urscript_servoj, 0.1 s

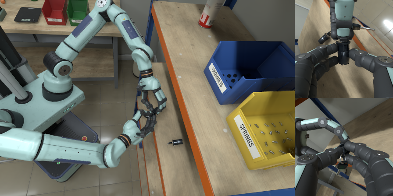R joints -22 57 4 80 67 56 -8, 645 302 103, 4 98 -19, 70 -16 -70, 0, tips 0 -12 176, 15 10 178, -15 9 177. L joints 82 35 89 110 -67 43 15, 640 356 99, 62 -28 -73, -78 -14 -61, 20, tips 0 21 176, 15 -21 178, -15 -22 177. Torso joints 447. Camera 779 -73 810, -24 52 -82, 80 59 14
servoj([-0.3811, 0.9864, 0.0631, 1.3975, 1.1711, 0.9848, -0.1319]) # right
rq_move(255) # right
set_thumb([0.000, -0.012, 0.176]) # right
set_index([0.015, 0.010, 0.178]) # right
set_middle([-0.015, 0.009, 0.177]) # right
servoj([1.4261, 0.6058, 1.5535, 1.9250, -1.1660, 0.7579, 0.2578]) # left
rq_move(221) # left
set_thumb([0.000, 0.021, 0.176]) # left
set_index([0.015, -0.021, 0.178]) # left
set_middle([-0.015, -0.022, 0.177]) # left
set_torso([0.447])

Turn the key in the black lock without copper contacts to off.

servoj([-0.3826, 0.9811, 0.0632, 1.4047, 1.1727, 0.9812, -0.1318]) # right
set_thumb([0.000, 0.013, 0.162]) # right
set_index([0.015, -0.010, 0.168]) # right
set_middle([-0.015, -0.010, 0.168]) # right
servoj([1.4284, 0.6063, 1.5560, 1.9243, -1.1650, 0.7588, 0.2557]) # left
rq_move(242) # left
